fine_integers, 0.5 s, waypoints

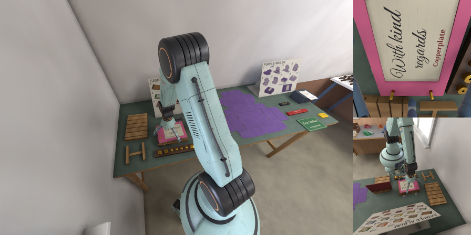R 393 -116 44, -1 0 -100, -51 86 0, 142, tips 0 -99 135, 86 50 135, -85 49 136. Base. Head -43 50. Camera 27 157 731, 47 -45 -76, -69 -73 0
39339,-11627,4420,8312,-30231,45,14210,0,-9893,13536,8611,4985,13536,-8549,4937,13568,0,0,0,-7571,8651

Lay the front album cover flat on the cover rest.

39363,-11626,8593,8301,-30191,-59,14210,0,-9871,13551,8540,4977,13581,-8501,4923,13543,53,-1,0,-7549,8648
